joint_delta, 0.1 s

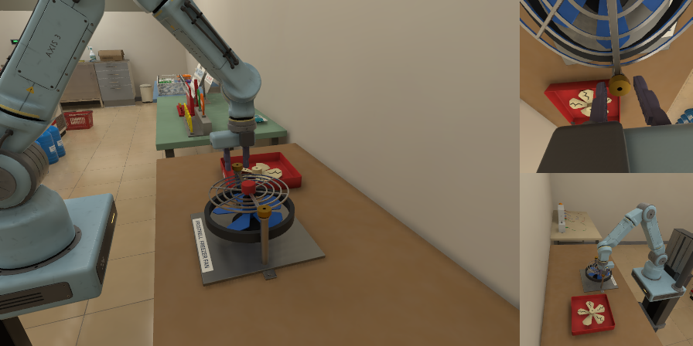R joints -3 29 5 110 -16 48 85, 528 54 141, 0 0 -100, -100 -4 0, 35. Torso joints 523. Base. Camera 356 -621 429, 28 87 -41, 95 -31 -2

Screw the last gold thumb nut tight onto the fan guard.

R544502572504447503263500 B500500500
